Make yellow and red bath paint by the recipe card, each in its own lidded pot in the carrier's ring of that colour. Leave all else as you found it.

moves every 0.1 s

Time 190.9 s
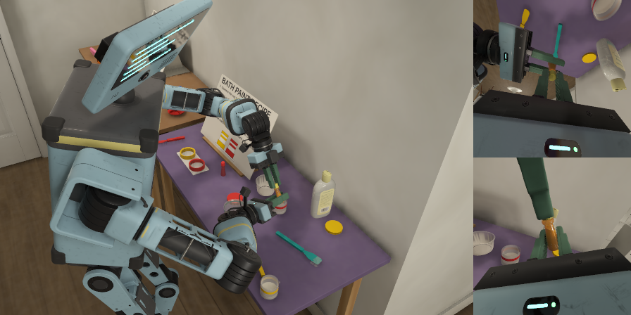C537 R545733503582496557548450428019e503699404 L536724504532587461582495556015e478694589

L500501499515542482500
L500501499515541482500
L500501499514541482500
L500501499514542482500
L500501499514542482500
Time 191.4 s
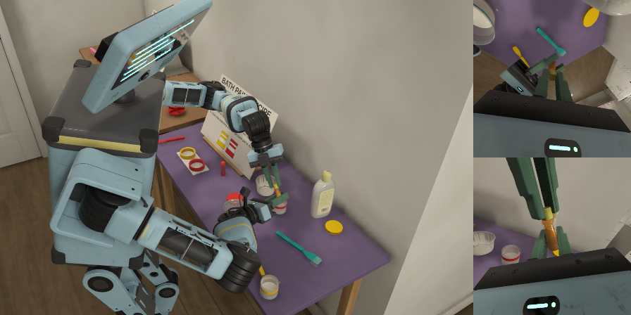C537 R544733503582496557548450428019e503699404 L536724504532587461588458478015e480688591

L500500499515542482500
L500500499515541482500e504486503
L500501499514541482500
L500501499514541482500
L499501499514541482500
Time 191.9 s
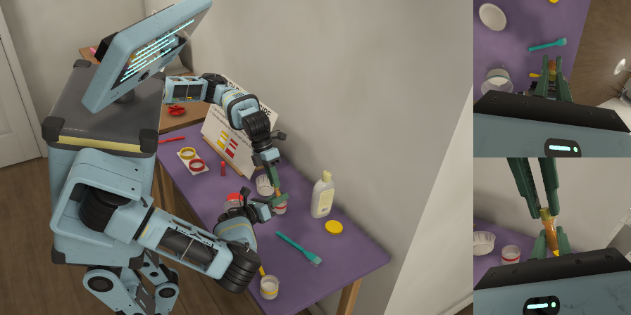C537 R544733504582496557548450428019e503699404 L536724504532587462535451420015e481681593

L500501499515541482500
L500501499515541482500
L500501499514541482500
L500501500514541482500
L500501500515542482500
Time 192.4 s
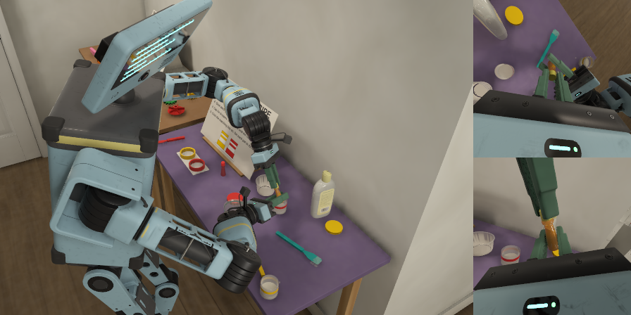C537 R544733504582495557547450427019e503700405 L536724504532586461446483417015e482676594

L500501499515541482500e504486500
L500500499512533485500
R499500501 L500499499508524490504
L500500499505514495500
hold
